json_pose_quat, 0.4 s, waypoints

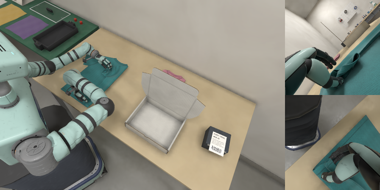R 309 106 830, 26 -59 -77, -30 70 -64, 34, tips 12 16 104, 18 63 105, 3 63 105. L 557 280 833, 28 -58 -76, -33 69 -65, 34, tips 12 -16 104, 18 -63 106, 4 -63 105. Base. Camera 282 -523 1745, 33 44 -84, 84 -54 5
{"right": {"position": [0.309, 0.106, 0.830], "rotation": [0.070, -0.190, 0.920, -0.334], "gripper": 0.034, "thumb": [0.012, 0.016, 0.104], "index": [0.018, 0.063, 0.105], "middle": [0.003, 0.063, 0.105]}, "left": {"position": [0.557, 0.280, 0.833], "rotation": [0.077, -0.208, 0.916, -0.335], "gripper": 0.034, "thumb": [0.012, -0.016, 0.104], "index": [0.018, -0.063, 0.106], "middle": [0.004, -0.063, 0.105]}, "base": [0.000, 0.000, 0.000]}

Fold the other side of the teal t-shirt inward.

{"right": {"position": [0.254, 0.233, 0.879], "rotation": [0.026, -0.203, 0.971, -0.123], "gripper": 0.036, "thumb": [0.013, 0.015, 0.104], "index": [0.018, 0.064, 0.105]}, "left": {"position": [0.498, 0.416, 0.887], "rotation": [0.027, -0.209, 0.970, -0.124], "gripper": 0.035, "thumb": [0.013, -0.016, 0.104], "index": [0.018, -0.064, 0.106], "middle": [0.004, -0.064, 0.105]}}
